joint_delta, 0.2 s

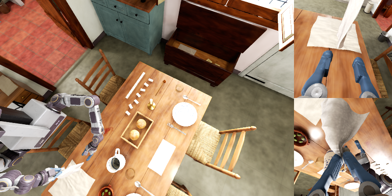R joints 164 16 36 105 30 -57 121, 369 -114 1088, 9 18 -98, -89 45 0, 2. L joints 101 33 58 96 -2 -37 -100, 397 -13 931, -14 -90 -41, -99 16 0, 38. Torso joints 419. Base. Camera 776 336 1927, -21 27 -94, 85 52 -5

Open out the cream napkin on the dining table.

R500501500500500500500498 L473415510395491414493499
